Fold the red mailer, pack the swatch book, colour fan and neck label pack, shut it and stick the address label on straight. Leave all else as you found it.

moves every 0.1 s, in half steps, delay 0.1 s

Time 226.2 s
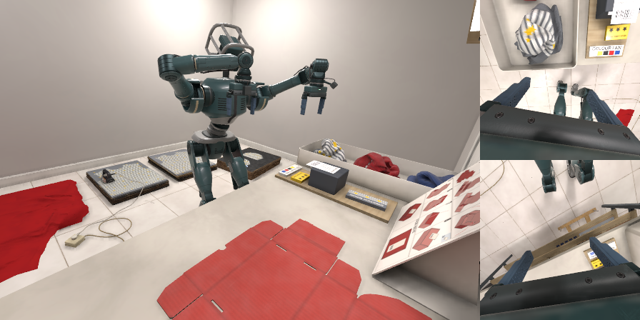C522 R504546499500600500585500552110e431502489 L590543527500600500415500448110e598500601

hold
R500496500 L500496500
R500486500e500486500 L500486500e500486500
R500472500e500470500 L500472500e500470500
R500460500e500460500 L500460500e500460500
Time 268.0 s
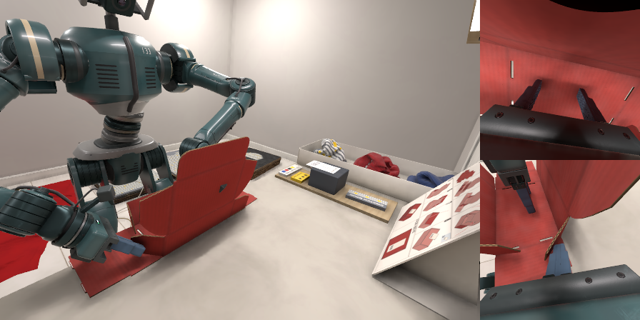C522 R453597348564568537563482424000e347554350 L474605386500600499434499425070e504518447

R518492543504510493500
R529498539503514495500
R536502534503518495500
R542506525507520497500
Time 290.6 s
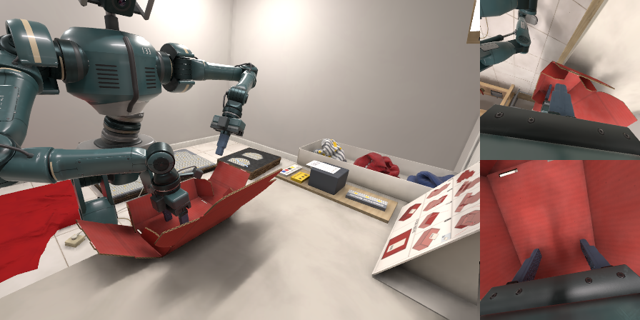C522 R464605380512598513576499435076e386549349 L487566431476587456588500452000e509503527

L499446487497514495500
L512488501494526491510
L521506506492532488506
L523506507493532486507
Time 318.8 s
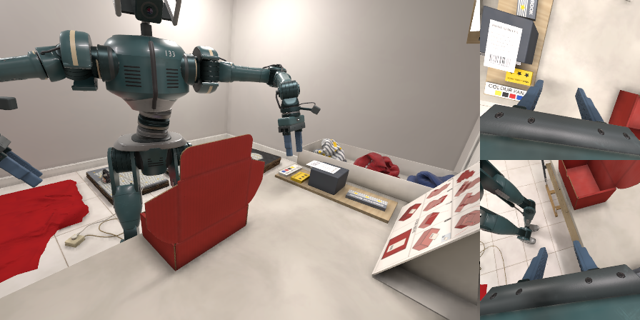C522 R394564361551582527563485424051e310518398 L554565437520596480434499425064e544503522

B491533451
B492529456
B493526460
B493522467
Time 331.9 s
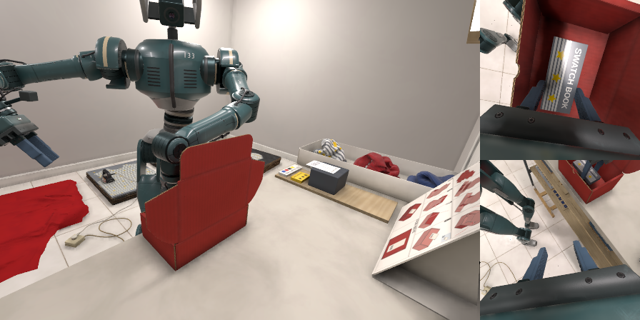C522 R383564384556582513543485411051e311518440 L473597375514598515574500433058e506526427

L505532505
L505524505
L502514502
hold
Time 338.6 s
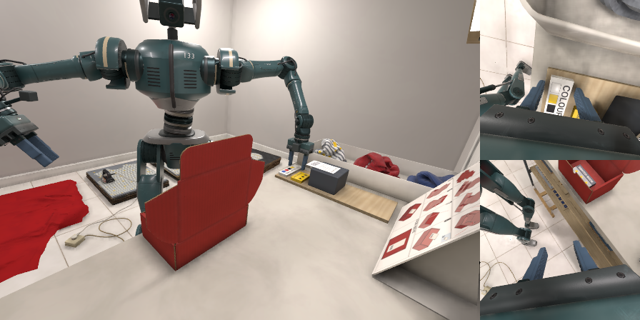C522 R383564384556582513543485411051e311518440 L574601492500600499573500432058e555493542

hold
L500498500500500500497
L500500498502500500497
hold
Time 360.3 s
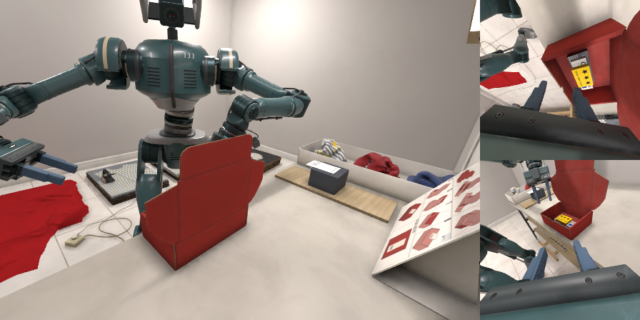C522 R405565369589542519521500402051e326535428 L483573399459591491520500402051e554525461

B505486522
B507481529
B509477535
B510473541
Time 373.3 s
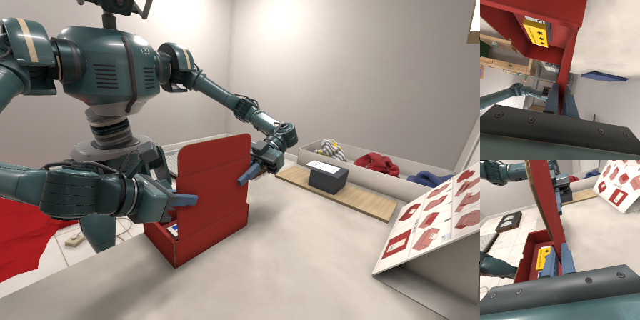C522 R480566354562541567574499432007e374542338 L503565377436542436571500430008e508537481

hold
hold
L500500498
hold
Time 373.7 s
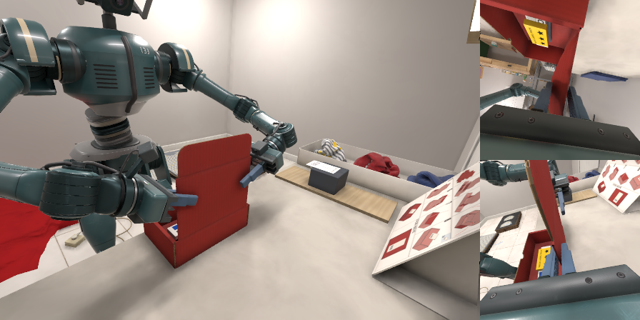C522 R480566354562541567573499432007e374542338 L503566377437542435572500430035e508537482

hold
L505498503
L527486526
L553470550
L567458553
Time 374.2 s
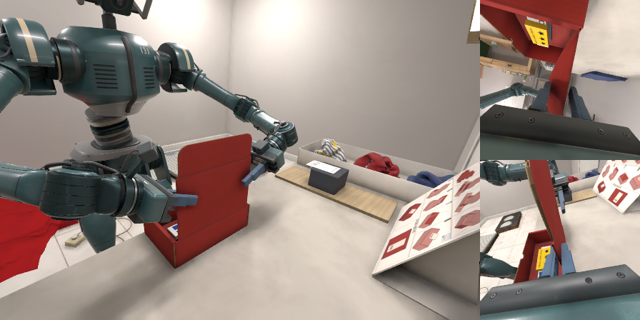C522 R480566354562541567573500432007e374542338 L505564379437542435572500430035e509537483

L565450540502500498503
L560440515508500493500
L551432488510502492506
L532432464510502490500
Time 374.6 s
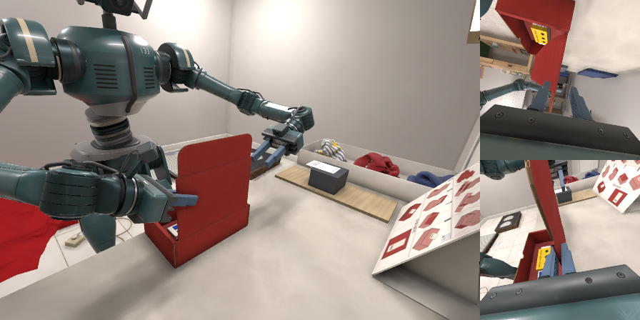C522 R480566354562541567573499432007e374542338 L517555388438544435572500431038e512530486

L513438448510500490506
L483454437508500491500
L455474431506500493500
L441484428505498495500
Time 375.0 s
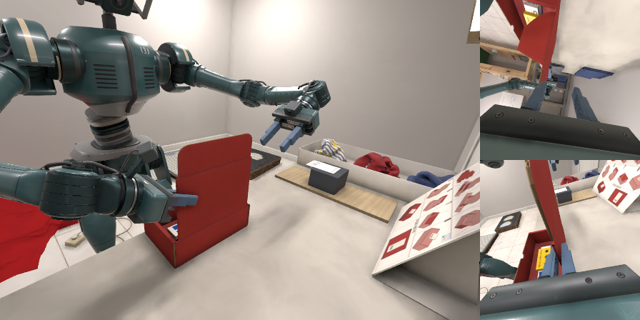C522 R480566354562541567573499432007e374542338 L521540377441554440571500430050e513520473

L444488435505498497500
L464494460
hold
hold
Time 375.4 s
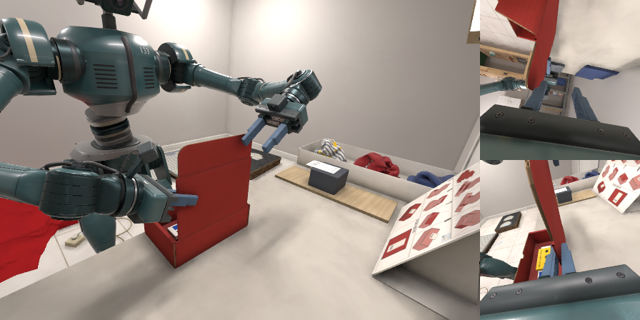C522 R480566354562541567573499432007e374542338 L510537365443557442572500430050e512518464

L502500500
L498500502
L482500517
L469502532500502500503
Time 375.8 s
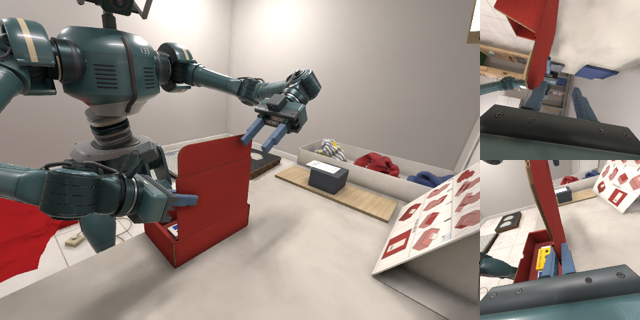C522 R480566354562541567573499432007e374542338 L510537365443557441572500430050e512518465

L464508537
L464518535
L467534532e505514546
L470550528
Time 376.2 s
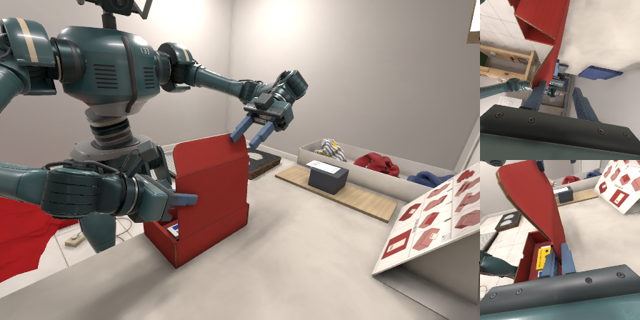C522 R480566355562541567574498433008e374542338 L503538372443557441572500430052e514521475

L477558522
L485560515502502498491
L492554509
L499548504
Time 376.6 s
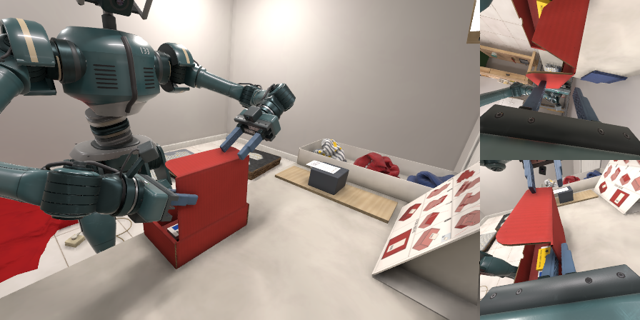C522 R480566355562541567574498433008e374542338 L498547377442557441571500430052e513525481

L502532500
hold
R498508498499502504500
hold
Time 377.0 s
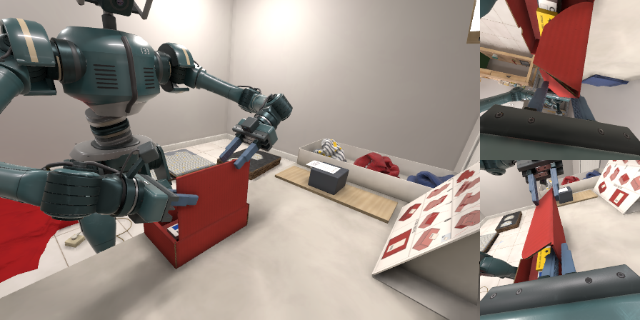C522 R480566355562541567574499433007e374542338 L497553377442557442571500429044e513527482

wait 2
R498502498
R498498498
hold
R501498496500502502518
hold
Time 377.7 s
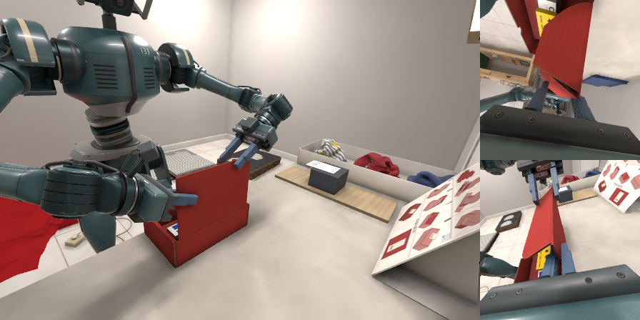C522 R480566355562542567574500432007e374542337 L497553377442557442571500430043e513527482

hold
hold
R495500497
R465500472
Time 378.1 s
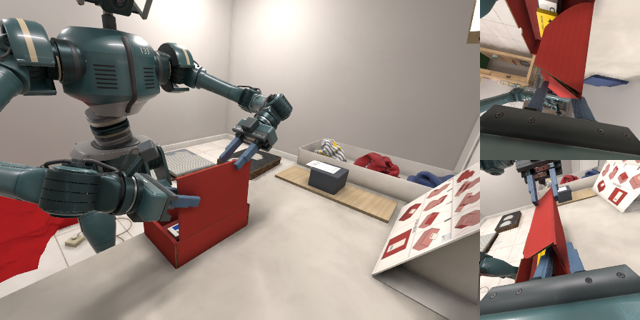C522 R480566354562542566573500432026e373542337 L497553377442557442571500429044e513527482

R434502445
R418506442495500505500 L502504498
R419512458489500512504
R435518486482500519500
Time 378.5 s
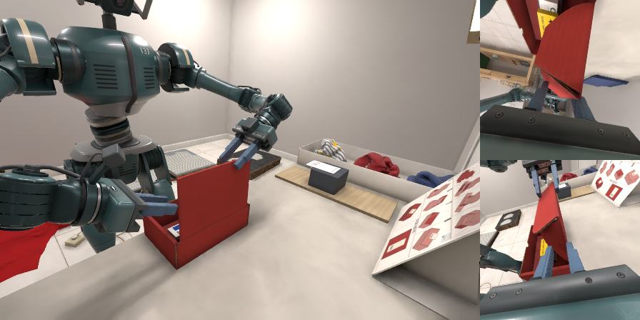C522 R468566345561544565573500432025e364540335 L497553377442557442571500429044e513527482

R452524512475500523511
R466524528472500525500
R473524533474500525507
R476526536474502525500e494474491
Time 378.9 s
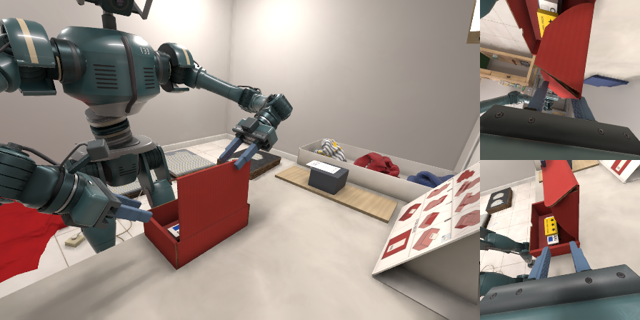C522 R456571346553564556573500431038e354534333 L497553377442557442571500429044e513527482

R478528536474502525508e502476490
R483536541474500525500
R493546545477500522507
R510554541487500514500
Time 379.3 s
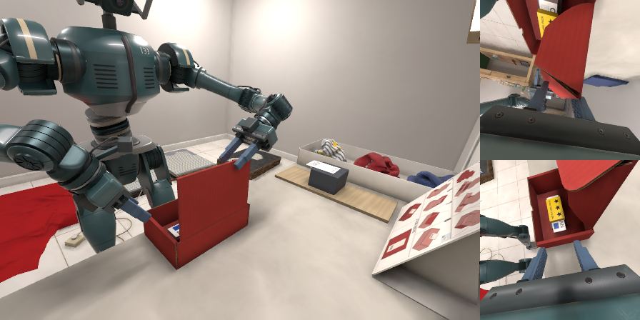C522 R452576353542580543572500431053e354530331 L497553377442557442571500429044e513527482

R520556531
R515548515
R505536503
R500522498
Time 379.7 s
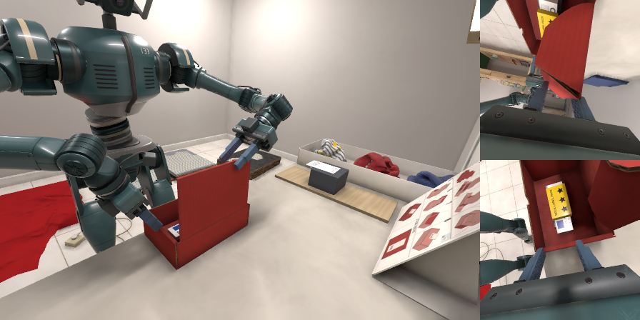C522 R454588361535586536572500431060e360534332 L497553377442557442571500429044e513527482

R498522498
hold
hold
L489512514502496498500
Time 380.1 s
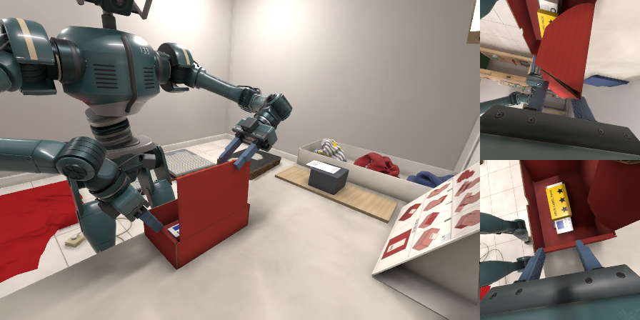C522 R454588362536586537572500431060e360534333 L497553377442557442571500429044e513527482

L473520531505494495500
L466528538508496493500
L468534534508498491504
L471542531507500485500
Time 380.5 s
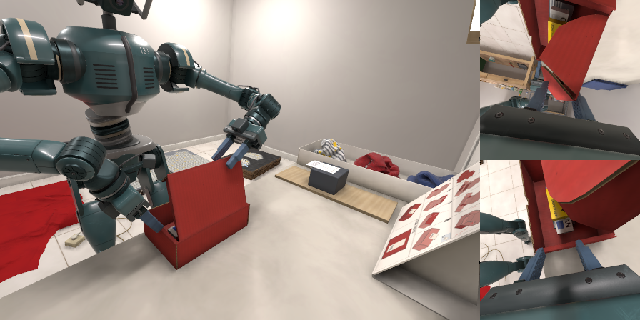C522 R454588362536586537572500431060e360535333 L492556383445560442573500432044e513527489

L474548527506500481504
L477554524505498478500
L479556520501498478505
L484558517497500477500
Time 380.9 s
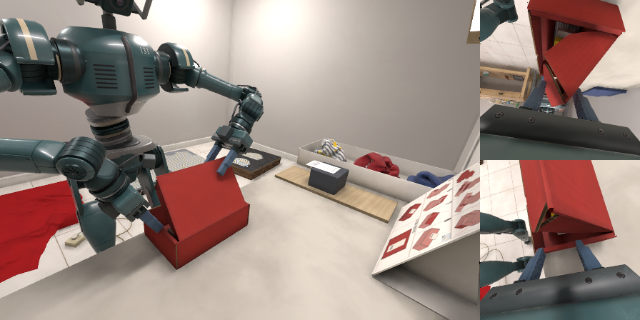C522 R454588362536586537572500431060e360535333 L485566389457570443573490432057e513527495

L487556514495500476506
L492550507496498479500
L498540502499498485507
L502538500500498492500
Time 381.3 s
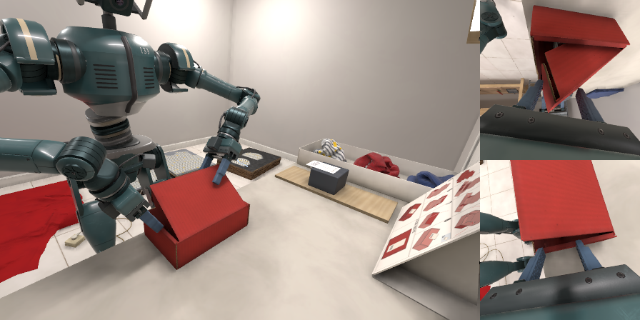C522 R454588362536586537572500431060e360535333 L482575392469573440571476434069e511529499

L502534498
L502524498
L503512496
hold
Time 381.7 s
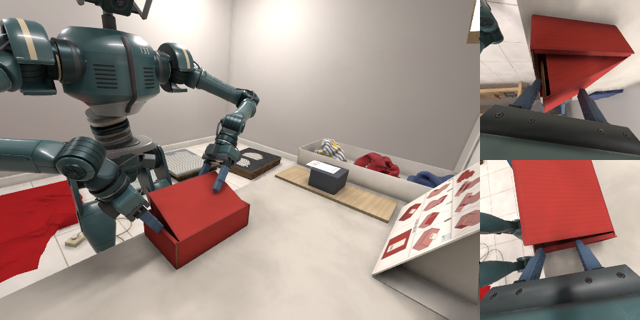C522 R454588362536586537572500431060e360535333 L482580392471573439570473434072e511531499

hold
L495506503514498503500
L485506511523498507511
L481508514525498509500
L479512514524498511517
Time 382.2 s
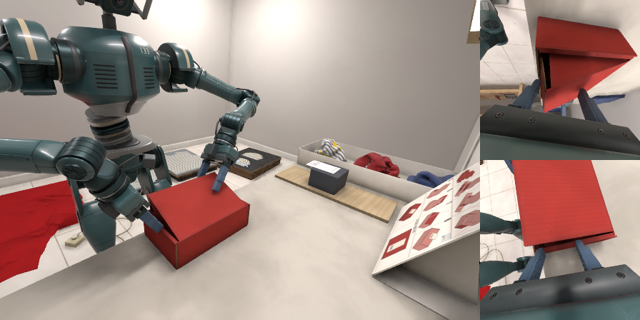C522 R454588362536586538572500431060e360535333 L481580393470577444571479433078e511531497

L483520513520500512500
L488524510516500513508
L492528507512500513500
L498526502508502510500
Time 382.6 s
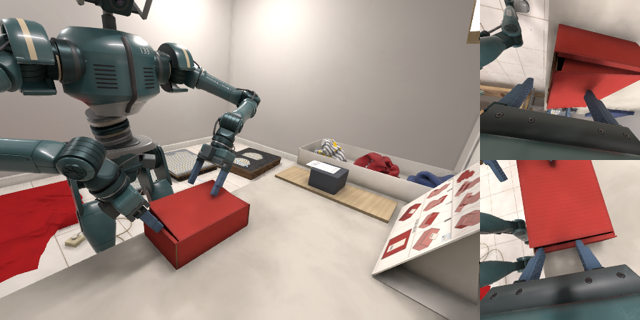C522 R454588362536586537572500431060e360535333 L477583396465582454573492432099e511531494

L498518500
L498508500504500503500
hold
hold
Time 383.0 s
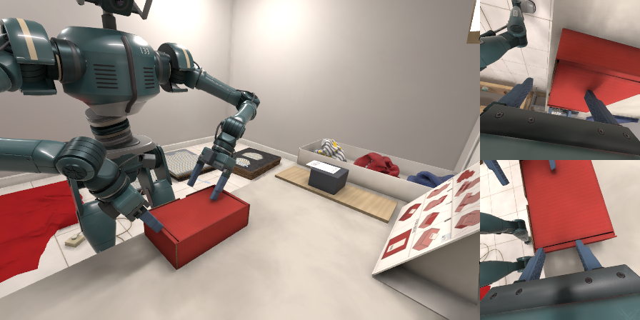C522 R454588362536586537572500431060e360535333 L477586397461582457573499432101e511532493

R498510498 L498496500e505488497
R497494495 L500480500e507484497
R492464482495498503500 L504446503
R489432465495494503494 L508422510500500500494
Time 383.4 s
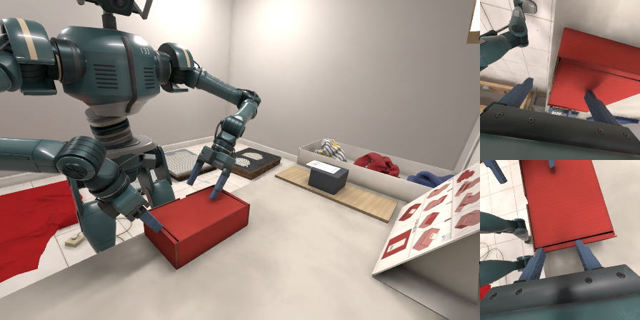C522 R454588361535586537572501431060e360534332 L477585397461582458573500432100e512531493

R490434439493490505500 L527434518
R496454413493488505483 L543462527500500500484
R500464402493488505500 L555476532
R500468404492486507482 L557480530500500500482
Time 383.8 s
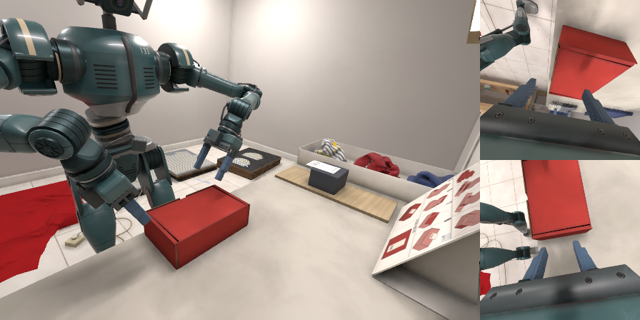C522 R452576348530589535577499436045e360527330 L482572401461582458573500432086e513524498

R500470404492486507500 L557482530502500502500
R500472402492486507482 L555484528501496504481
R500472402491486506500 L554486517501488515500
R500472410491488506482 L548488506501480523486
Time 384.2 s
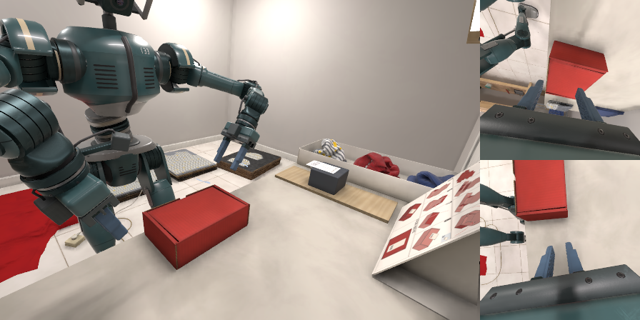C522 R452569326522592532583500444018e368522328 L494567407460581458574501433059e513521506

R501484445 L538492496501476527500
R500496482498498502500 L529494488500476529497
R498502498 L524496485502476529500
L520498484502476529500
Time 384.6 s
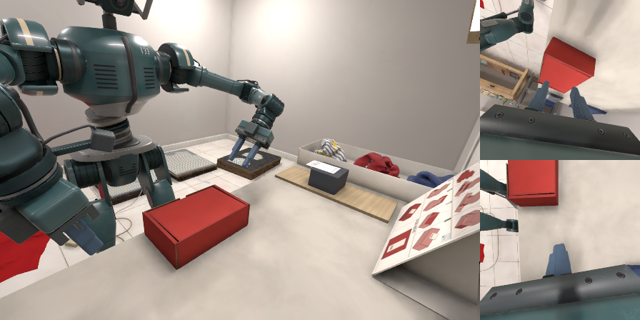C522 R452565314517594530586500449000e374518328 L503565407452573451582517446042e512522507

L518498481502474527500
L516498481502474527500
L514496481500476529500
L514498481500476529500
